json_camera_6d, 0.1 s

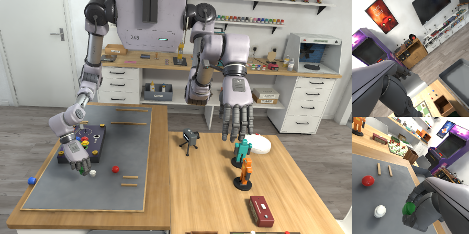R -399 228 1097, -6 88 47, 75 35 -56, 23, tips 14 28 124, 22 65 126, 5 66 125, -12 41 57, -27 39 53. L 139 24 721, -7 87 49, -1 -49 87, 96, tips 15 12 123, 26 -105 124, 5 -106 125, -16 -106 122, -40 -102 103. Base. Camera 1723, 7 -87 -48
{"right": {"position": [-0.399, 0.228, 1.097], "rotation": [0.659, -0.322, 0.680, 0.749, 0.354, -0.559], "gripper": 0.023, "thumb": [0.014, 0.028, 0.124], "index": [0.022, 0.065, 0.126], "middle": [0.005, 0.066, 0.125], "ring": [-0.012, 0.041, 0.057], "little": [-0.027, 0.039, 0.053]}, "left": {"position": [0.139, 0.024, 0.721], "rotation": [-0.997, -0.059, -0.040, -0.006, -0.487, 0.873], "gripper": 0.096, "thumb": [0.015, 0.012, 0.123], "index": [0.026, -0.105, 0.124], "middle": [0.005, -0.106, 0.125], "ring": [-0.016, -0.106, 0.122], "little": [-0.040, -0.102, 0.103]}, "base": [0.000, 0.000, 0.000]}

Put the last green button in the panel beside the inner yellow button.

{"right": {"position": [-0.414, 0.194, 1.136], "rotation": [0.647, -0.335, 0.686, 0.761, 0.345, -0.549], "gripper": 0.008, "thumb": [0.016, 0.041, 0.121], "index": [0.021, 0.056, 0.124], "middle": [0.005, 0.061, 0.123], "ring": [-0.011, 0.041, 0.057], "little": [-0.027, 0.040, 0.051]}, "left": {"position": [0.139, 0.024, 0.721], "rotation": [-0.998, -0.057, -0.039, -0.006, -0.486, 0.874], "gripper": 0.096, "thumb": [0.015, 0.012, 0.123], "index": [0.026, -0.105, 0.124], "middle": [0.005, -0.106, 0.125], "ring": [-0.016, -0.106, 0.122], "little": [-0.040, -0.102, 0.103]}, "base": [0.000, 0.000, 0.000]}
